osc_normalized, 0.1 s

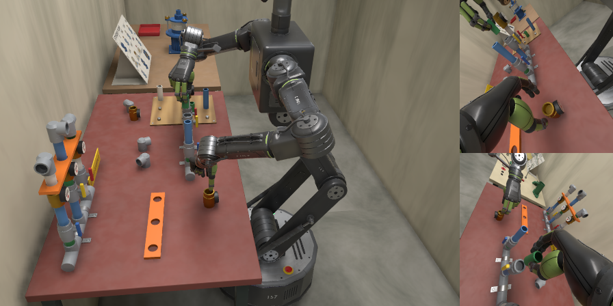R 351 9 1040, 1 5 -100, 44 90 5, 18, tips 15 32 124, 24 64 125, 6 65 125, -10 43 56, -22 42 51. L 286 309 888, -1 -1 -100, -18 98 -1, 57, tips 15 -11 124, 23 -83 126, 6 -83 125, -10 -40 66, -21 -39 59. Base. Camera 331 1327 1702, -9 -82 -57, -100 10 2

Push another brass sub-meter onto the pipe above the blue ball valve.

[-0.001, 0.005, -0.030, -0.002, -0.006, 0.010, 0.95, 0.000, 0.000, 0.000, 0.000, 0.000, 0.000, 0.000, 0.000, 0.000, 0.000, 0.000, 0.000, 0.000, 0.000, 0.000, -0.003, -0.004, -0.026, 0.002, -0.002, -0.016, -0.19, 0.000, 0.000, 0.000, 0.000, 0.000, 0.000, 0.000, 0.000, 0.000, 0.000, 0.000, 0.000, 0.000, 0.000, 0.000, 0.000, 0.000, 0.000]
